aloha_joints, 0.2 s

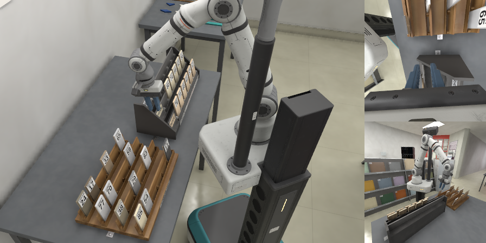R joints -59 20 116 1 56 95, 274 354 215, -11 -17 -98, 59 78 -20, 22. Torso joints 591. Base. Camera -706 648 1113, 66 -28 -69, -38 -92 1
[-1.022, 0.355, 2.018, 0.012, 0.974, 1.654, 0.20, 0.591, 0.000, 0.000, 0.000]

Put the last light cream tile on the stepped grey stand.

[-1.145, 0.364, 2.023, 0.050, 0.958, 1.753, 0.20, 0.591, 0.000, 0.000, 0.000]
